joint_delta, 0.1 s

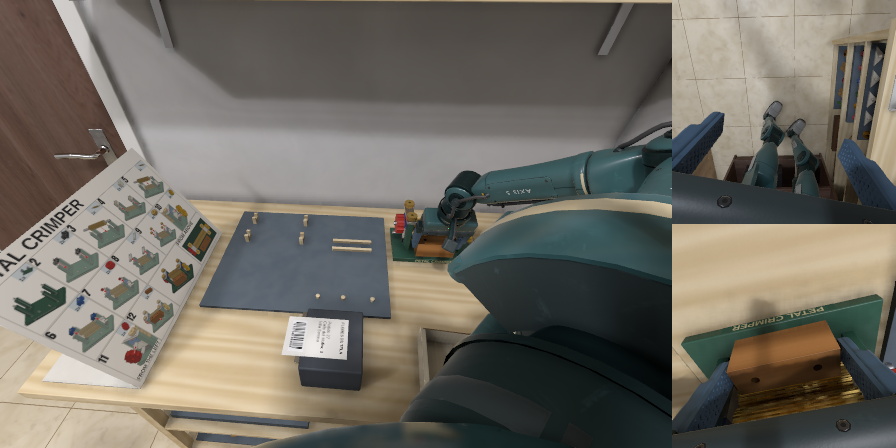R joints 77 95 -112 92 -105 44 -128, 327 -611 55, 20 -19 -96, 71 70 1, 98. L joints 101 77 -87 121 -81 100 -105, 360 329 298, 0 0 -100, 49 -87 0, 110. Torso joints 507. Base. Head -42 41. Camera 92 -57 593, 56 -51 -66, -67 -74 0

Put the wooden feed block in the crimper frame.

R500500500500501500499512 B500500500
